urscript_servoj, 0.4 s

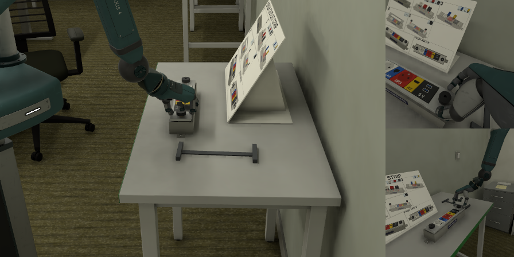R joints -75 46 119 -30 40, 169 539 916, -32 32 -89, 72 70 0, 27, tips 15 17 124, 15 75 125, 6 43 73. Torso joints 739. Base. Camera 1037 -333 1536, -60 64 -48, 73 68 -2
servoj([-1.3112, 0.8109, 2.0782, -0.5240, 0.6995])
rq_move(183)
set_thumb([0.015, 0.017, 0.124])
set_index([0.015, 0.075, 0.125])
set_middle([0.006, 0.043, 0.073])
set_torso([0.739])
set_base([0.000, 0.000, 0.0000])

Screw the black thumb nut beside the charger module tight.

servoj([-1.3261, 0.7871, 2.0150, -0.3571, 0.3833])
rq_move(185)
set_thumb([0.015, 0.018, 0.124])
set_middle([0.006, 0.043, 0.074])
set_base([0.000, 0.000, -0.0002])
